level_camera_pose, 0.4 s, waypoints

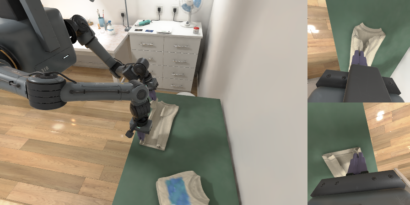R -67 670 463, -3 100 2, -95 -3 31, 4. L -7 620 698, 29 95 -9, 90 -31 -30, 3. Base. Camera 715, -1 69 73, 100 1 0
R483667366497600502405497531004 L498655424529595491590469470003 B500500500

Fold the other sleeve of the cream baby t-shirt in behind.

R486668365491600503405491531002 L507657422518598494593481469002
